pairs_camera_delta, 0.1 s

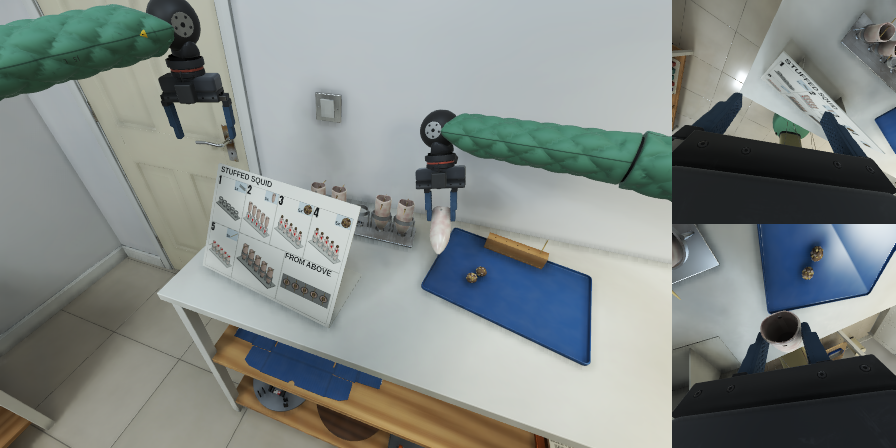R 264 -20 742, 11 96 26, 90 2 -43, 44. L -298 -209 675, 0 78 63, 100 0 0, 110. Base. Camera 640, 0 -77 -63

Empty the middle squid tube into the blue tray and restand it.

R: position x=-22 y=-22 z=+8 rotation rx=+8.9 ry=+1.8 rz=-3.8 grip=-9 | L: position x=+0 y=+0 z=-1 rotation rx=+0.1 ry=+0.0 rz=+0.0 | base forward=+0 left=+0 turn_left=+0.0
